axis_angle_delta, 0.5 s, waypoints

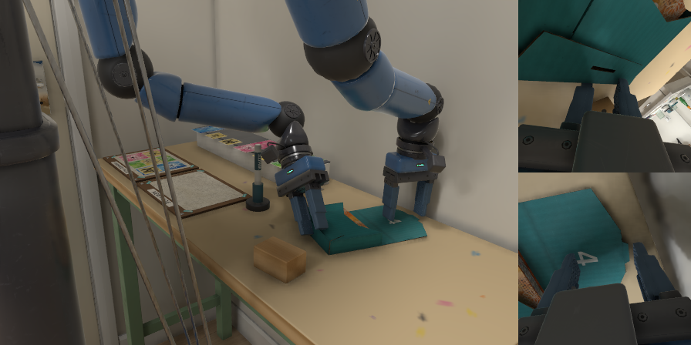R 564 -104 23, -3 1 -100, 95 -30 -3, 66. L 351 -60 33, -20 -63 -75, 21 -78 59, 27. Base. Camera -168 -605 410, 55 76 -34, 81 -59 0

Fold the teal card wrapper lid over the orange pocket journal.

right position: -0.2 0.0 -1.0; rotation: 0.91 0.42 0.00 0.4
left position: -0.1 0.0 -0.6; rotation: 0.94 0.19 -0.28 0.9; gripper: 2.6
base: 0.0 0.0 0.0
